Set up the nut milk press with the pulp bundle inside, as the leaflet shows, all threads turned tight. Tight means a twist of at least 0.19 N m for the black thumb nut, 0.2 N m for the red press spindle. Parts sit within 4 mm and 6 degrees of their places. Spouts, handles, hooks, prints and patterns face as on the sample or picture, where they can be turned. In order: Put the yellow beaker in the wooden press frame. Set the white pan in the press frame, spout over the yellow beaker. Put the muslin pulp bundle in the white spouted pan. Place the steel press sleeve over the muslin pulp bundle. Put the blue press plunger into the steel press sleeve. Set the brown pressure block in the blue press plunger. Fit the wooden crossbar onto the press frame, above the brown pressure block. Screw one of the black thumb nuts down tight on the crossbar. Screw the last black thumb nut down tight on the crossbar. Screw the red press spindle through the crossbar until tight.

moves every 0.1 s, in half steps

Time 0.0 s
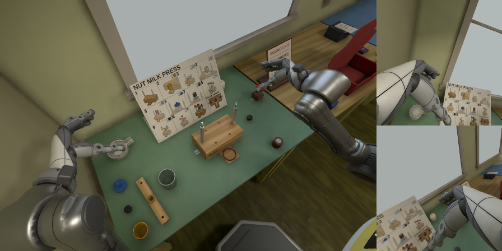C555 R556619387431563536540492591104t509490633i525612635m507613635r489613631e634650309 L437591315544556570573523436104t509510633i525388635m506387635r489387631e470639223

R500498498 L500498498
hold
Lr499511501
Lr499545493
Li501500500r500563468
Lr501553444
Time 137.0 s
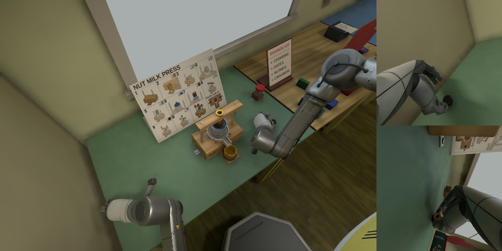C555 R584691383578552535459500591008t516533634i517564635m507549568r489547560e612599366 L421679286476596514597524502059t512487634i526412636m507411636r489457571e490645197

Rt499514496
Rt499514496
Rt499514496
Rt500507498i501494498
R504500499t500501500i500499500
Rt500499500i500501500
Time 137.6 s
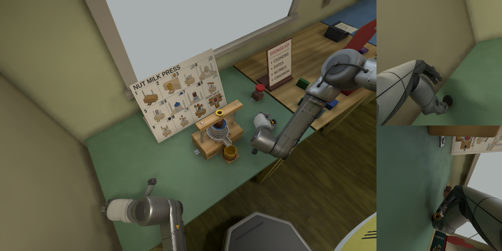C555 R584691383578552535459500591009t515532634i517565635m507549568r489547560e612600366 L421679287476596514597524502059t512487634i526412636m507411636r489457571e490645197

hold
R504496501496500507500t500499500i500501500
R506490501491500523500t500499500i500501500
R508486502487500532500t499495500i500505500m500500501
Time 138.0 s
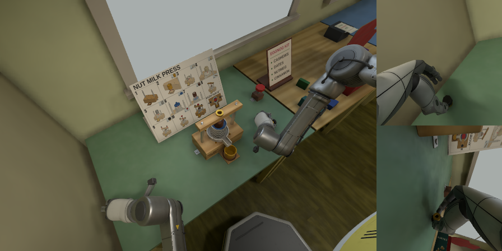C555 R584690383573561532459500591011t515530634i517567635m507549568r489547560e615598368 L421679287476596514597524502059t512487634i526412636m507411636r489457571e490645197

R510486502484500536500t499491500i500510500m500501504r500498505e560458527
R510486502484500537500t498490500i499513501m500500505
R508486502484500537500t498490500i499513501m500498508r500499506
R510488502484500536500t499493500i500509500m500498508r500499506
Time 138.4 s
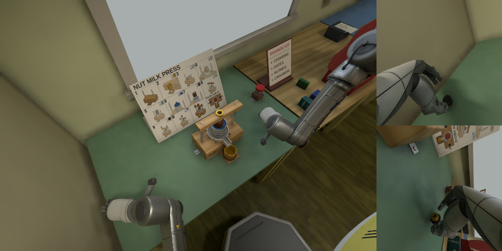C555 R585689383554581524459500591030t513519634i516582636m507547575r489545566e629590373 L421679287476596514597524502059t512487634i526412636m507411636r489457571e490645197

R512488502484500536500i500505500r500499505
R512488502484500537500m500500503r500499504e579472504
R512490502484500537500i500501500e578474500
R512492502484500536500e577478496
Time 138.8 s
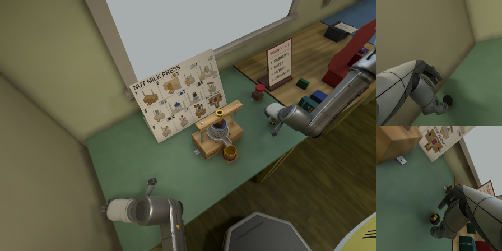C555 R586687383531594514459500591034t513516634i516585636m507547580r489544571e645584374 L421679287476596514597524502059t512487634i526412636m507411636r489457571e490645197

R511492504484500536500e578484490
R511490504484500537500e579484486
R514492503484500537500
R514494503484500537500
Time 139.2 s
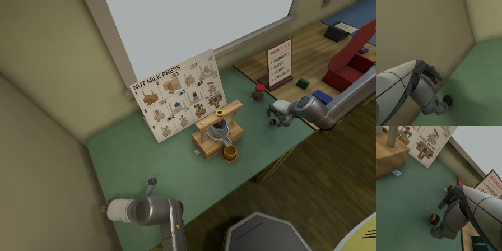C555 R587686384506600503459500591034t513516634i516585636m507547580r489544571e662581371 L421679287476596514597524502059t512487634i526412636m507411636r489457571e490645197

R513494505484500537500
R513494505484500537500
R511494504484500537500
R512496502484500537500
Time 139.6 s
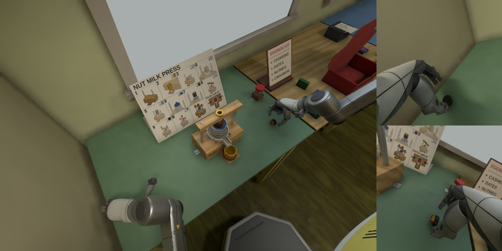C555 R588684384480597491459500591034t513516634i516585636m507547580r489544571e677582364 L422679287476596514597524502059t512487634i526412636m507411636r489457571e490645197

R514498503484500537500
R514498503484500537500
R513498505484500537500
R512498502487502530500
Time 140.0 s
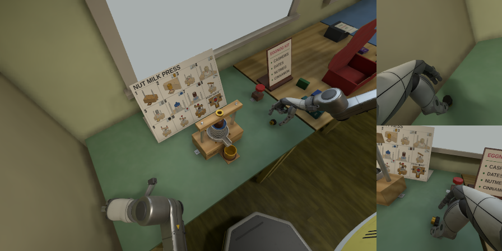C555 R589683385456588480459500591034t513516634i516585636m507547580r489544571e690589354 L422679287476596514597524502059t512487634i526412636m507411636r489457571e490645197

R510500502492502517500
hold
hold
hold
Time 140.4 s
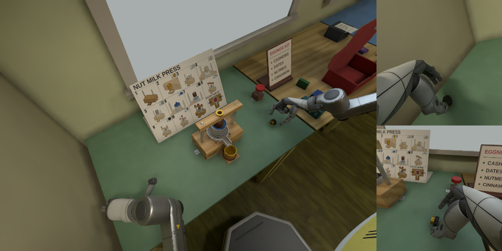C555 R590683385452585478459500591034t513516634i516585636m507547580r489544571e694594349 L422679287476596514597524502059t512487634i526412636m507411636r489457571e490645198

hold
hold
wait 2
R497498495
hold
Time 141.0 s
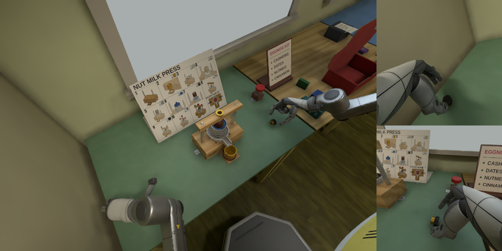C555 R590683385452585478459500591034t513516634i516585636m507547580r489544571e694594349 L422679287476596514597524502059t512487634i526412636m507411636r489457571e490645198

hold
hold
R498512498t501503500i500496500
R495524497t501505500i500495500e488524498
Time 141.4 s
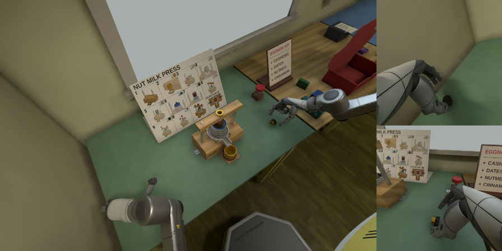C555 R589684385452585479459500591033t513516634i516585636m507547580r489544571e693595349 L422679287476596514597524502059t512487634i526412636m507411636r489457571e490645198

R495532497i500495500e487530495
R498530498t501504500i500495500e492530490
R501520496t501503500i500494500e496524489
R500508498t501503500i500494500e497512495
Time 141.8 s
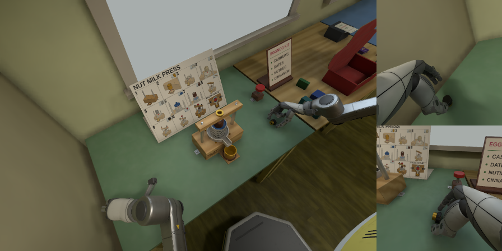C555 R588690384452585478459500591024t514522634i516578636m507547580r489544571e692601347 L422679287476596514597524502059t512487634i526412636m507411636r489457571e490645198

Rt501504500i500494500e496504501
Rt501504500i500494500
Rt501504500i500494500
Rt501504500i500494500
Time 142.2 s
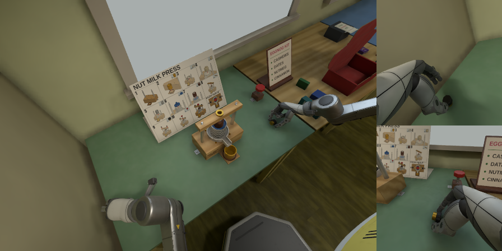C555 R588691384452585478459500591017t515526634i517571636m507547580r489544571e691601347 L422679287476596514597524502059t512487634i526412636m507411636r489457571e490645198

Rt501504500i500499500
Rt500504499i500494498
Rt501509498i502489497m500500497r500500497
Rt501514496i503484495
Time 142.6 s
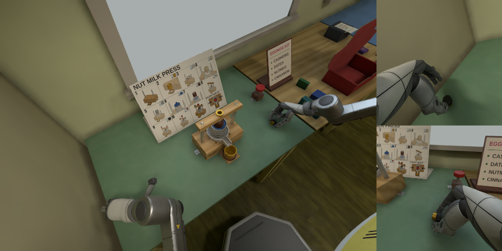C555 R588691384452585479459500591015t515527634i516569636m507547579r489544571e691601347 L422679287476596514597524502059t512487634i526412636m507411636r489457571e490645198

Rt501514497i502486496m500500496r500500497
Rt501515496i502485495m500500497r500500497
Rt501515497m500500497r500500497
Rt501515497m500500497r500500497
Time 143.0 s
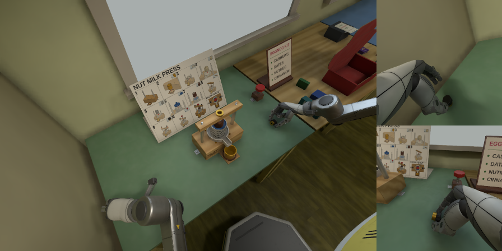C555 R588691384452585478459500591014t515527634i517568635m507547575r489544566e691601347 L422679287476596514597524502059t512487634i526412636m507411636r489457571e490645198

R500496498502500498500t501515497m500500497r500501497
R498492498512498490500t501515496i502486496m500500497r500501497
R495488495521494480500t501515496m500500497r500501497e471450549
R493486494526494473500t501515496m500500497r500501497
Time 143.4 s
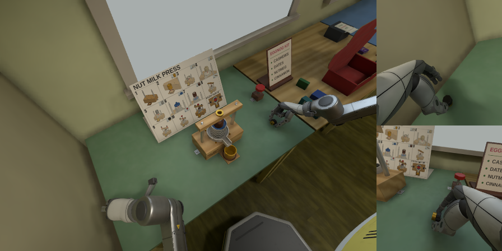C555 R588690384458589484458496590014t515528634i517568636m507547571r489545562e689597351 L422678287476596514597524502059t512487634i526412636m507411636r489457571e490645198

R495486495527494469500t501515496m500501497
R493486492527492469500t501514496i502485495r499501499
R493486494527492469500t501514496
R491488494525494469500t501514496
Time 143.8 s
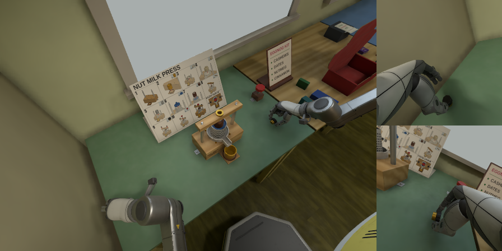C555 R588688384479598502451488587015t515527634i517568635m507548568r489546560e681589360 L421679287476596514597524502059t512487634i526412636m507411636r489457571e490645198

R489490494525494469500t501515497e448490532
R487492493525492469500t501515497i502486496e445496529
R485494493523492468500t501515497e441502526
R485496493523494468500t502515496e440510522
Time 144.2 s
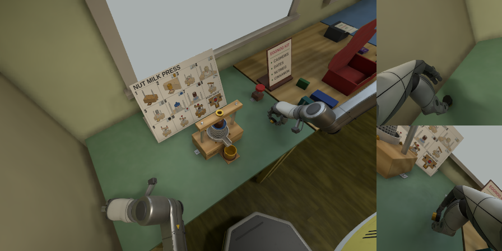C555 R586686384500598519444485581015t515528634i517568635m507548568r488546560e670588366 L422679287476596514597524502059t512487634i526412636m507411636r489457571e490645198

R485498495523494468500t501515496e437514519
R485500495523492468500t501515496e433516516
R485502493524492466500t501514496
R487504495522494466500t501514496i502485495
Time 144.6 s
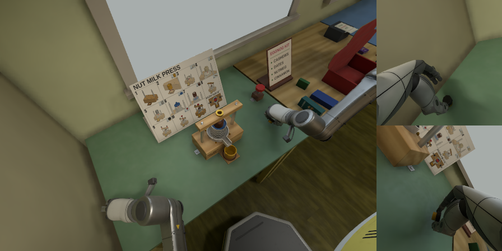C555 R584686384521591536436485576014t515528634i517568636m507548568r488546560e657591369 L421679287476596514597524502059t512487634i526412636m507411636r489457571e490645198

R487508495522496466500t501514497
R489510496521496468500t501515497e430526504
R489510494521494468500t501515497e428524501
R491510494520494465500t502515496i502486496
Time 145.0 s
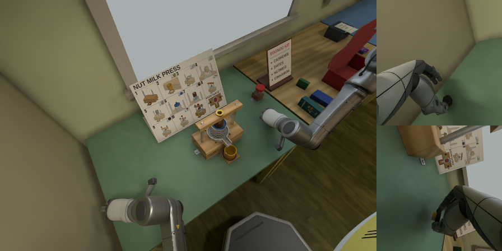C555 R582688384540577550430490571015t515527634i517568635m507548568r488546560e643597370 L421679287476596514597524502059t512487634i526412636m507411636r489457571e490645197

R493512494520496465500t502515496
R495512495520496465500t502515496
R497512495519498467500t501515497
R498508498513498478500t501514497
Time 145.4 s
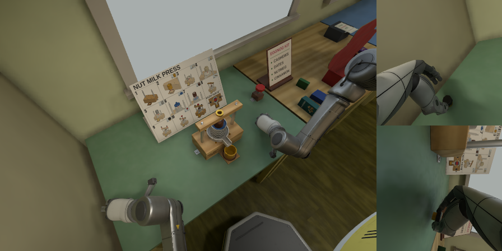C555 R582690384555557561427498568014t515528634i517568636m507548568r488546560e631603367 L421679287476596514597524502059t512487634i526412636m507411636r489457571e490645197

R500504498t501514497
R502500498500500498500t501515496e490496500
Rt501515496
Rt501515496
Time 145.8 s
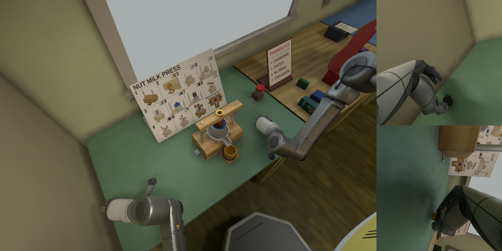C555 R581690384558553562427500568014t515528634i517568636m507548568r488546560e629604367 L421679287476596514597524502059t512487634i526412636m507411636r489457571e490645197

Rt501514496
Rt501514496
Rt501514497
Rt501515497
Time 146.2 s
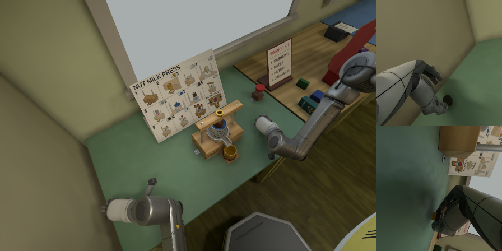C555 R581690384558553562427500568014t515528634i517568636m507548568r488546560e629604367 L421679287476596514597524502059t512487634i526412636m507411636r489457571e490645197

R504498501t501515497
Rt501515496
Rt501515496
Rt501515496
Rt501514496
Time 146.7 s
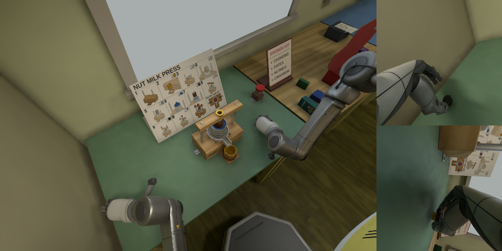C555 R582690384558553562427500568014t515528634i517568636m507548568r488546560e629603367 L421679287476596514597524502059t512487634i526412636m507411636r489457571e490645197

R502500498t501514496
R502504498t501515496
R502506498t501515497
R502506498t501515497
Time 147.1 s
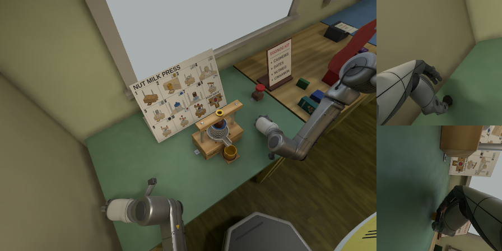C555 R582691384558553562427500568015t515528634i517568636m507548568r488546560e629604366 L421679287476596514597524502059t512487634i526412636m507411636r489457571e490645197

Rt501515497
Rt501515496
Rt501515496
Rt501515496
Rt501514496
R502500498t501507498i501492498
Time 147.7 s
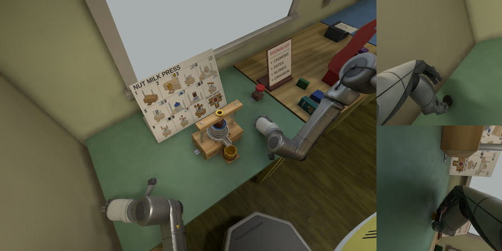C555 R582692384558553562427500568014t515528634i517568636m507548568r488546560e629604366 L421679287476596514597524502059t512487634i526412636m507411636r489457571e490645197

Rt500500501i500499500
R502502498t500499500i500501500
hold
Ri500501500
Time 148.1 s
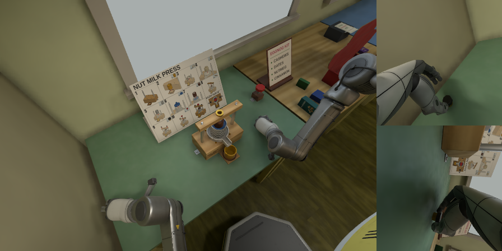C555 R582692384558553562427500568017t514526634i516570636m507548568r488546560e629605366 L421679287476596514597524502059t512487634i526412636m507411636r489457571e490645197

Rt500499500i500501500
Rt499496500i500505500m500500501
Rt499492500i500510500m500499506r500498505
Rt499490500i500512500r501499506
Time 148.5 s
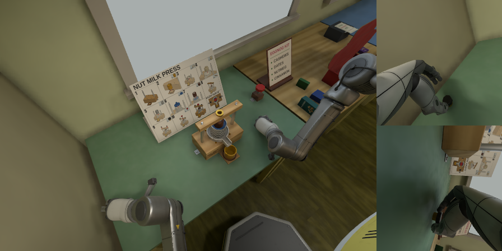C555 R582692384558553562427500568024t514522634i516575636m507548570r488546562e629605366 L421679287476596514597524502059t512487634i526412636m507411636r489457571e490645197

Rt498490500i500512500m499500507r501499506
Rt499492500i500509500m499500506r500499506
Rt500496500m500500505r500499505
Rt500500499m500500503
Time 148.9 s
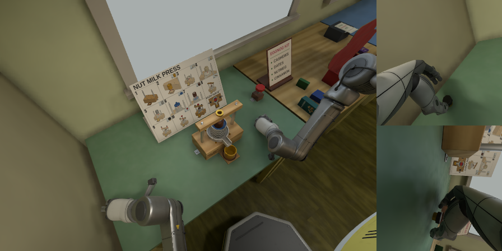C555 R582692384558553562427500568040t512512634i516588636m507547578r489544570e629605366 L421679287476596514597524502059t512487634i526412636m507411636r489457571e490645197

Rt500501500m500500502
Rt500501500
hold
R502492498
R502480498
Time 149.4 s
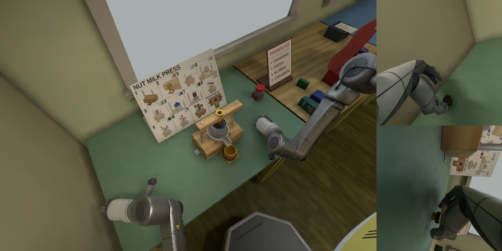C555 R582691384558553562427500568039t512513634i516589636m507547580r489544571e629604366 L421679287476596514597524502059t512487634i526412636m507411636r489457571e490645197

R502472500
R502470500
R500476498
hold
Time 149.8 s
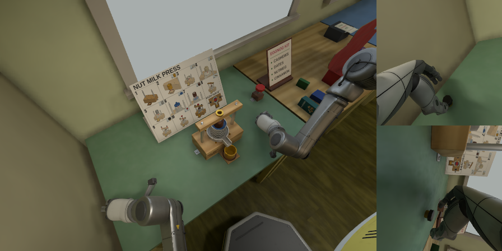C555 R582686384557553562427500568039t512513634i516589636m507547580r489544571e630601368 L421679287476596514597524502059t512487634i526412636m507411636r489457571e490645197

R502496500
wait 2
Rt500499500i500501500m500500501
Rt499495501i502507501m499501512
Rt498487501i505513501m498515537
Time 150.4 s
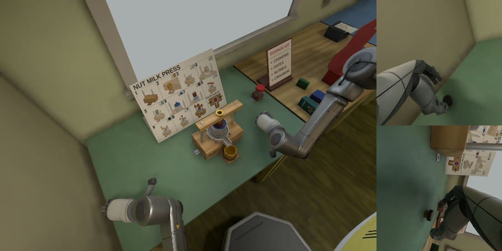C555 R582686384558553562427500568042t512511634i517591636m506547584r489544571e631601368 L421679287476596514597524502059t512487634i526412636m507411636r489457571e490645197

Rt497481500i506520499m499539550
Rt497483498i507513499m501561539
Ri505509498m502543518
Rm502528502
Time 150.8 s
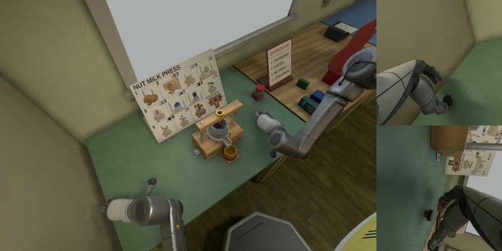C555 R582686384558553562427500568098t509491633i525610636m506602636r489544571e631601368 L421679287476596514597524502059t512487634i526412636m507411636r489457571e490645197

Rm501511499
Rm500507499
hold
R502496498495498505500t501506501i500495501m500495500
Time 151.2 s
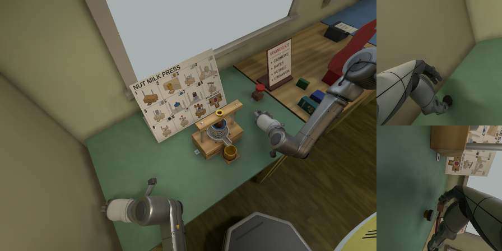C555 R582686384558553562427500568104t509490633i526612635m507612635r489544571e631601368 L421679287476596514597524502059t512487634i526412636m507411636r489457571e490645197

R504490499485494515500t501510501i500491501m500491500e529468516
R508484502479490522500t502512500i500489500m500489500e549454521
R510482502476490526500t502511500i500490499m500489500e559450519
R510484502476490528500t502510500i500490499m500490500
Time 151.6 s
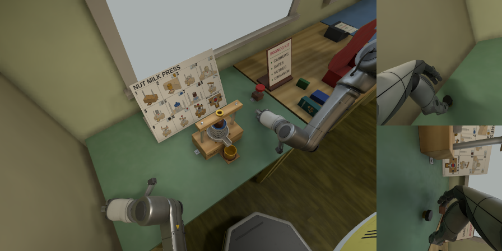C555 R582684384546568557423499564081t511503634i526599635m507600635r489544571e639593371 L421679287476596514597524502059t512487634i526412636m507411636r489457571e490645197

R508484502476488528500t501506500i500490500m500489500
R508484502478488526500t501505500i500494500m500495500
R508484502478488526500t501504500i500496500m500495500
R508486502478488528500t500502500m500499500e566462496
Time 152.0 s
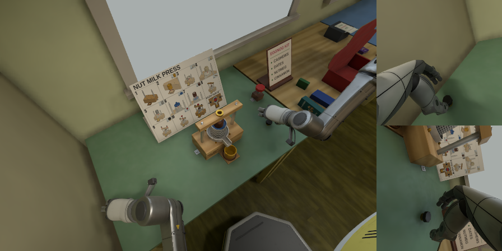C555 R582682384527584548418494558064t512511634i526590635m507591635r489544571e653585372 L421679287476596514597524502059t512487634i526412636m507411636r489457571e490645197

R508486502477486530500t500506500i500496500m500496500r500500499e565464491
R508486502480486528500t500502500i500499500m500498500r500499500e566470487
R510488502480486528500t500505500i500497500m500497500r500500499e567480482
R510490502479486530500t500499500i500501500m500501500r500500501e566488477
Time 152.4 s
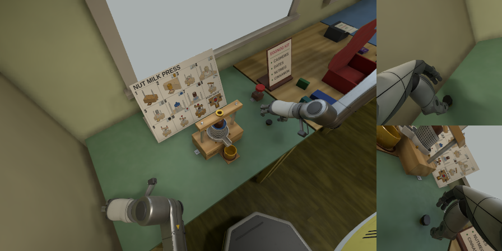C555 R583679384505593536415485551057t513515634i526587635m507588635r489543571e667579370 L422679287476596514597524502059t512487634i526412636m507411636r489457571e490645197

R509490504481486531500m500501500
R510494502485490523500m500501500
R508500502491494512500
hold
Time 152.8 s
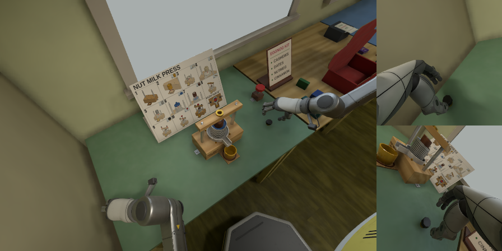C555 R584679384488596525415477547059t513514634i526588635m507589635r489544572e677579365 L422678287476596514597524502059t512487634i526412636m507411636r489457571e490645197

hold
hold
hold
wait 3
R499500496
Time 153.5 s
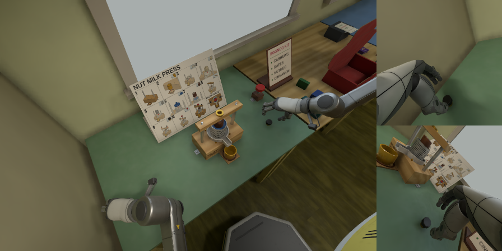C555 R584679384487596525415476547059t513514634i526588635m507589635r489544572e678579365 L422679287476596514597524502059t512487634i526412636m507411636r489457571e490645198

hold
hold
hold
Re510512492
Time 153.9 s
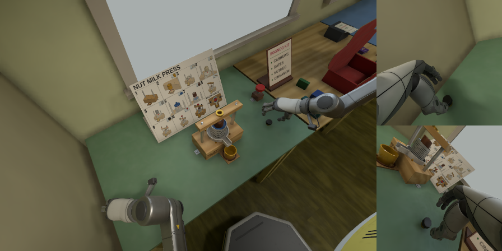C555 R583679384487596525415476547059t513514634i526588635m507589635r489544572e677580365 L422679287476596514597524502059t512487634i526412636m507411636r489457571e490645198

Re530536474
Re544556458
Re543564452
Re537566449
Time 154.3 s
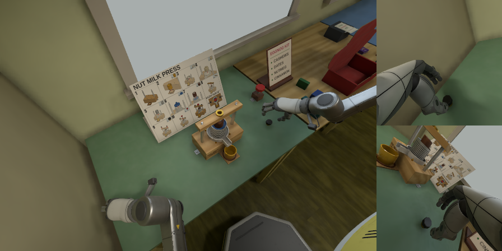C555 R583679384488596525415477547059t513514634i526588635m507589635r489544572e685589358 L422679287476596514597524502059t512487634i526412636m507411636r489457571e490645197

Re532566447
Re526566446
Re522568443
Re516568442
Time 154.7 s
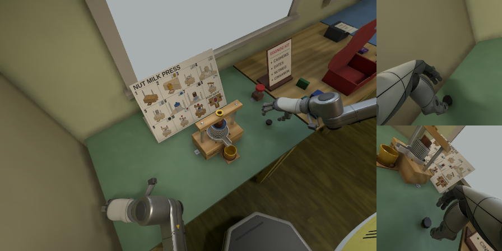C555 R583679384487596524415477547059t513514634i526588635m507589635r489544572e691602346 L422679287476596514597524502059t512487634i526412636m507411636r489457571e490645198

Re510570441
Re505570438
Re499572436
Re492572433
